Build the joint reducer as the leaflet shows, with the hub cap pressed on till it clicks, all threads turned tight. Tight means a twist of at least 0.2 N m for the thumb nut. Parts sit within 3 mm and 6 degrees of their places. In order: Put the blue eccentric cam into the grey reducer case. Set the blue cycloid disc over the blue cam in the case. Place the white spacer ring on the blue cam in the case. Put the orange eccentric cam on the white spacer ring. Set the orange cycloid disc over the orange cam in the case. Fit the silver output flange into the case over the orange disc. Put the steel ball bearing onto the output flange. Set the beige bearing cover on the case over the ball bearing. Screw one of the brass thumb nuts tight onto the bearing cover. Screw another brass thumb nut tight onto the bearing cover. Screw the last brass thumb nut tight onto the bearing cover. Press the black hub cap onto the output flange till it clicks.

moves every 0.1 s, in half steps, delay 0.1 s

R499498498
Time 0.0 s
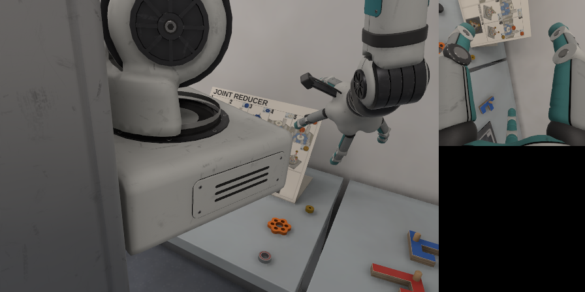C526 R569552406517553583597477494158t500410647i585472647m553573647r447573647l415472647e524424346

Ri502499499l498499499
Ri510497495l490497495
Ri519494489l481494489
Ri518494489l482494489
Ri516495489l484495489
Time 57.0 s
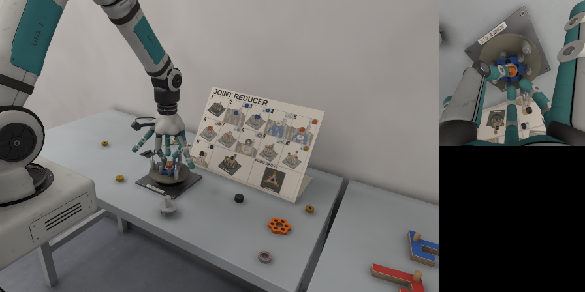C526 R466615474500600500543500590027t500479647i608465634m513518646r487517646l390465632e429479412

hold
Ri505498496
hold
R502490496t500497500i504499496m502503500r498502500
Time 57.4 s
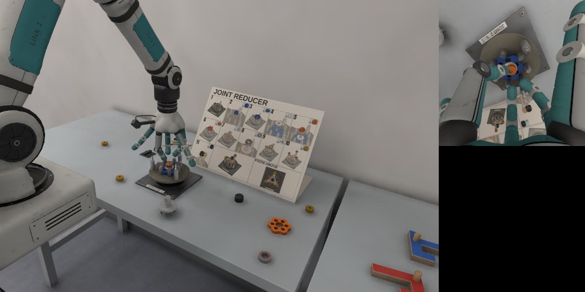C526 R466614474500600500543500590028t500478647i610464632m513518646r487518647l388464630e429479412

R505472493502498499500t500493500i502499498m504505500r496505500
R522464479508500494500t500490500m506508500r494508500
R549468456521504485500t500489500m507509500r493509500
R565478440532504476500t500489500m507510500r493510500
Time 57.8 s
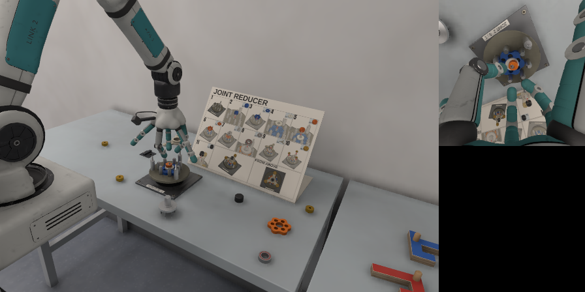C526 R470609471503600505543494590042t500470647i613463629m517523646r483523647l388464630e427475404

R567488436535504468500t500489500m507510500r493510500
R572496434528502468500t500492500
R587500430514500473500
R600500429500498479500m502502500
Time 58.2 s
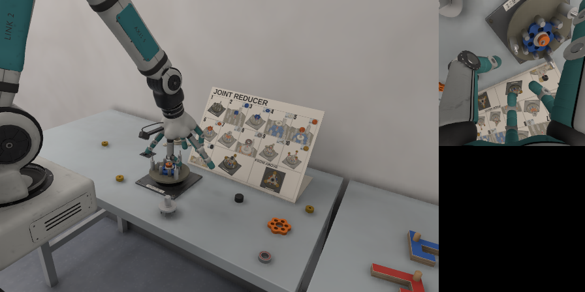C526 R486607458524593526541466585067t500458647i613463629m524533646r476533647l388464630e425472393

R607500434493494482500r499501500
R609500437491492484500
R612500440488490486500
R613498442486490486500
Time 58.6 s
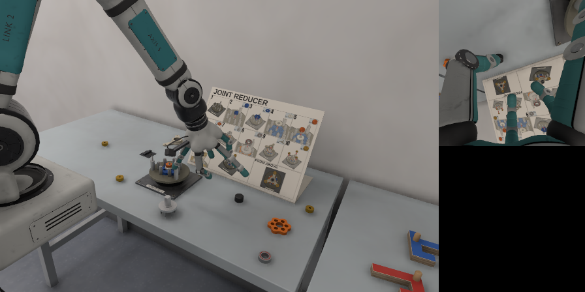C526 R509607445535591524532464588070t500457647i613463629m525535646r475535647l388464630e434474392

R613500442486488486500
R612504440485488492500
R608510438482488500500
R597518445479490515500
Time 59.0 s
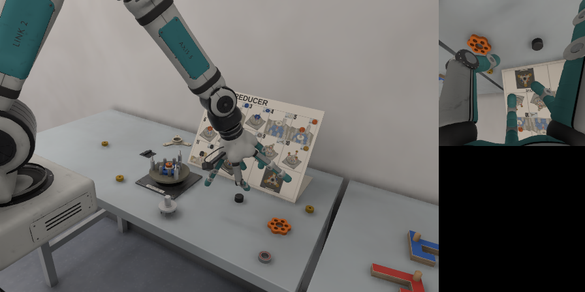C526 R534607432539590518521472594070t500457647i613463629m525535646r475535647l388464630e446479392

R581526453477492532500
R564540462478492542500
R551556468481492542500
R538562476487492534500
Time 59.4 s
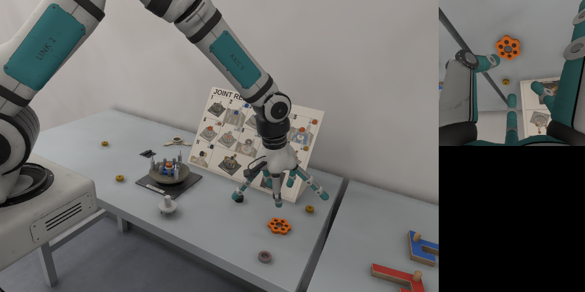C526 R550615422514599505518493598070t500457647i613463629m525535646r475535647l388464630e467494394

R520554486493492519500
R505536493496494508500
R499514498
hold
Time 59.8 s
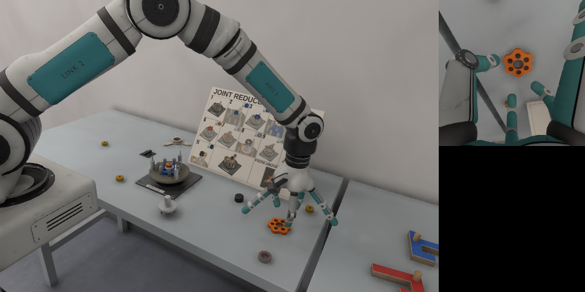C526 R554626419499600500514501599070t500457647i613463629m525535646r475535647l388464630e475503396

hold
R497498500
hold
R496498501
R494498502
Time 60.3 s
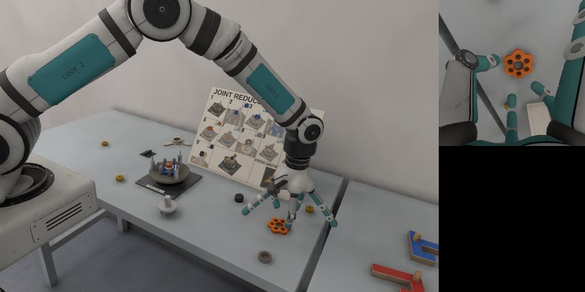C526 R554626419500600500514500599070t500457647i613463629m525535646r475535647l388464630e475503396

hold
hold
hold
R493506501500502500500
R490516503
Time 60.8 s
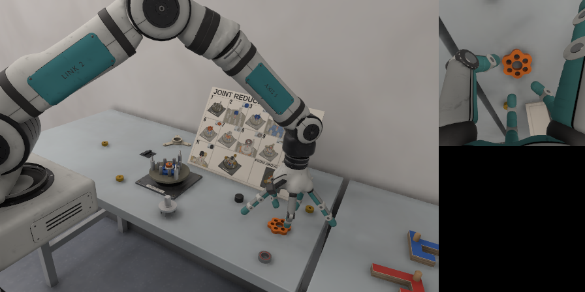C526 R553626420500600500514500599070t500457647i613463629m525535646r475535647l388464630e475503396

R487526506502502499500
R487532506502504499500
R488528502
R493520501
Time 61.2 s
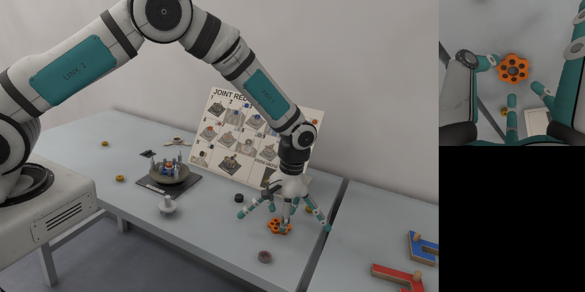C526 R551632421500600500516500599070t500457647i613463629m525535646r475535647l388464630e476505397

R496514501
R497512500
R499506498
R499502498
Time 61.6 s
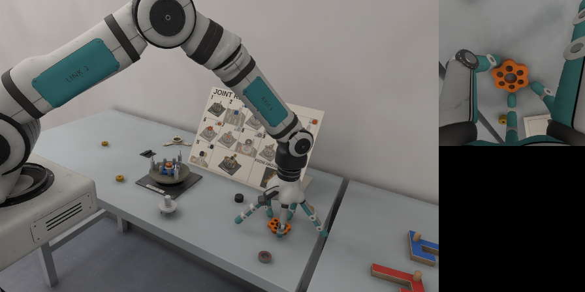C526 R550636421500600500516500599070t500457647i613463629m526535646r475535647l388464630e477506397

Rt500502500m499499500r501499500
Rt500506500m497496500r503496500
hold
Rt500506500r503496500
Rt500505500m497496500r503496500
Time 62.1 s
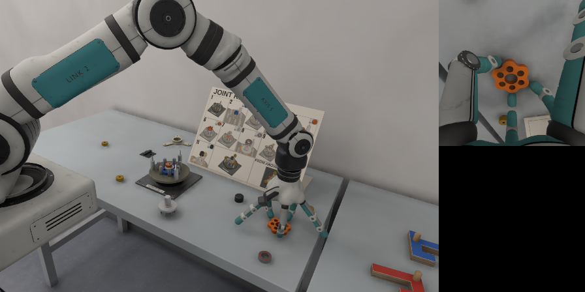C526 R551636421500600500517500599062t500462647i613463629m523531646r477532646l388464630e477507397

Rr503496500
Rt500506498m497497499r502496499
Rt500516494i497501503m493490496r507490496l505501504
R497500500t500522490i494502505m489485493r511485493l506502505
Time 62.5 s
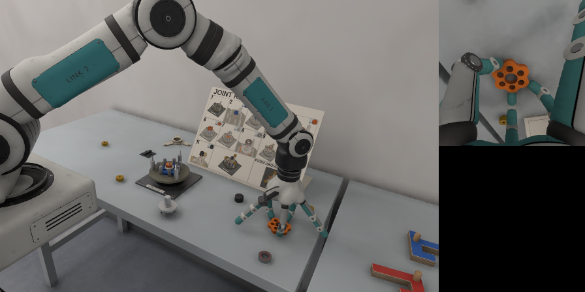C526 R551636421500600500516500599055t500466646i611463630m522529646r479529646l390464631e477507398

R496492498t500519492i494502505m490487494r510487494l506502505
R496484498i494502505l506502505
R499468498t500517493i494502505l506502505
R500456500t500516494i494502505m491487495l506502504
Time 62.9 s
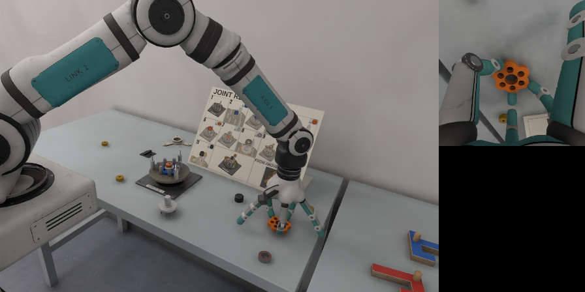C526 R550633421500600500516500599055t500466646i605465636m521529646r479529646l396466637e476505397

R499458498i494502504m491488495l506502504
R497468500i495502503r509488495l507502504
R497482500t500515494l507502504
Ri495502503r508488495l507502504
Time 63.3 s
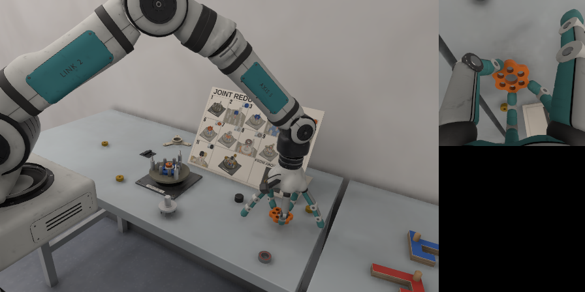C526 R550626421500600500516500599055t500466646i598468641m521529646r479529646l404469641e473501396

Rt500514494i494502503m492489495r508489495l507502504
hold
R499494498t500514495i496502502m492489496
R497478500500498497500i496501502
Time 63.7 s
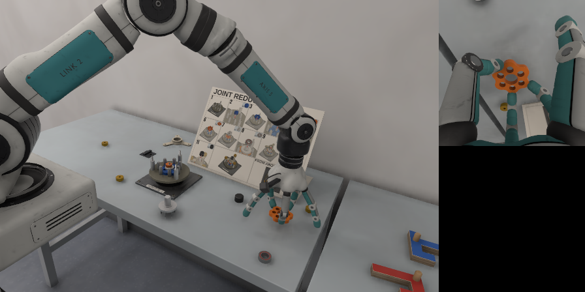C526 R550625421500600500516500599055t500466646i592470644m521529646r479529646l410471645e473501396

R491460505502492490500
R473442515506484476500
R455432524510476463500
R438440531513472453500
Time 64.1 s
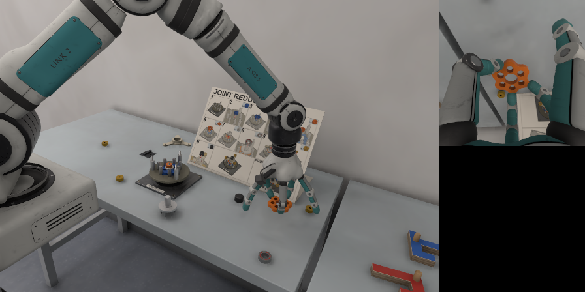C526 R546615425517598506504494600055t500466646i590471645m521529646r479529646l411471645e461489394

R426460536511468451500t500513495m492490496r507490496
R411476546506458464500r507491496
R396484553498448478500m492491496
R389490554490444488500
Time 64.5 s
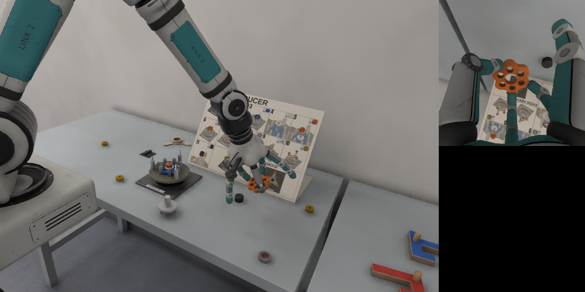C526 R527608435539590519471492595055t500466646i589471645m521529646r479529646l411471645e441477392

R387496555485440494500
R386500557482438497500
R387500558482436497500
R390498561485434494500
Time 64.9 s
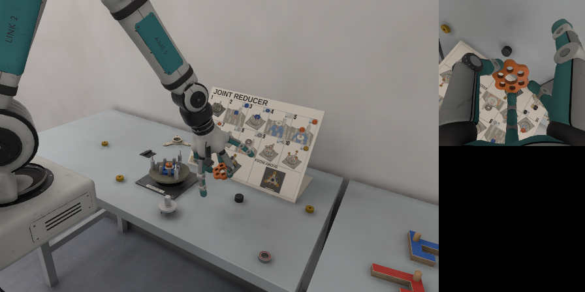C526 R499608449532591525427507567055t500466646i589471645m521529646r479529646l411471645e430473392

R392498564486434496500
R403498565480440507500
R416498568470446520500
R424500571461448528500
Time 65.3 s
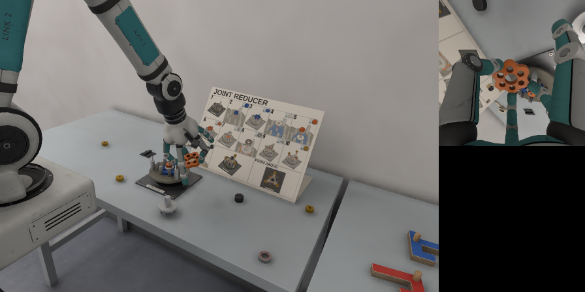C526 R481608461519596521406511533055t500466646i589471645m521529646r479529646l411471645e425472396

R429502570459452529500
R441514557470464523500
R455530540483474514500
R475534521495486507500
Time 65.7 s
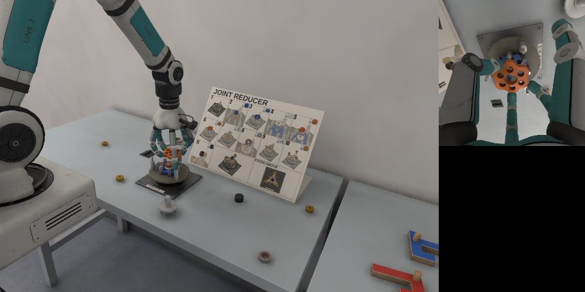C526 R467612473501600501400501503055t500466646i589471645m521529646r479529646l411471645e429478410

R491530505500496503500
R502516499
R502504499
hold
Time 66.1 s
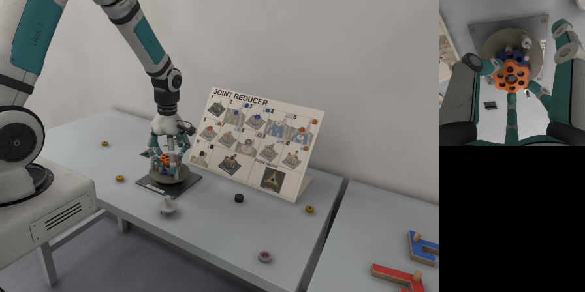C526 R466616474499600501400499501055t500466646i589471645m521529646r479529646l411471645e430480413

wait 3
R503498497
R505498496m493490495r508491496
hold
hold
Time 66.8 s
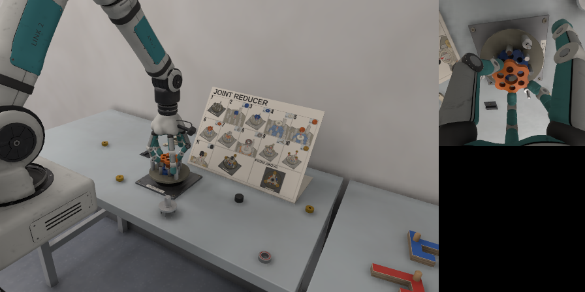C526 R466616474499600501400499501055t500466646i589471645m521529646r479529646l411471645e430480413

hold
R500500497t500515494m491489495r509489495
R497502497500500497500m491488495
R496504498
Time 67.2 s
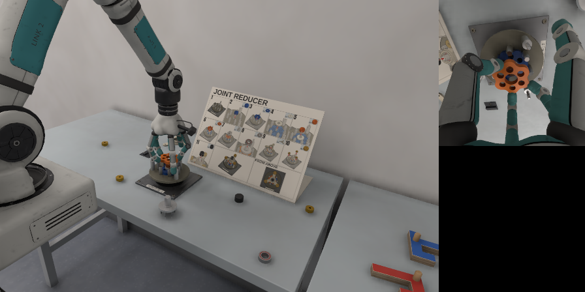C526 R466616474500600501400500501055t500466646i589471645m521529646r480529646l411471645e430480413

R496506498
R499508498
R500508497
R500508497
